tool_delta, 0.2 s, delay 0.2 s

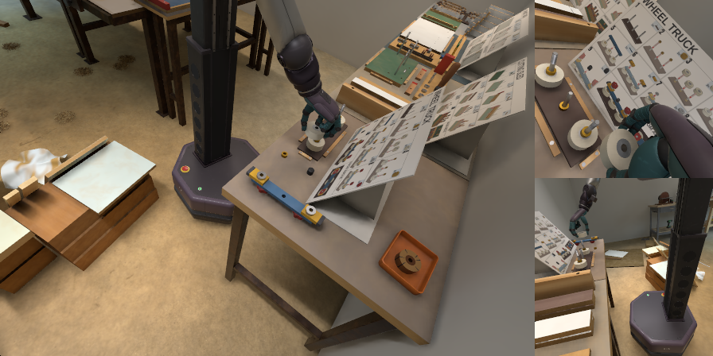R 221 470 561, 0 100 0, 99 0 -17, 49, tips 15 15 124, 24 79 125, 6 78 125, -10 42 56, -22 42 51. Base. Camera 1412, 13 78 61, 99 -17 0

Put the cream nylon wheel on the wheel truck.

R597550498500500501485t501521496i499487498m500489497r499501499l500500500 B500500500
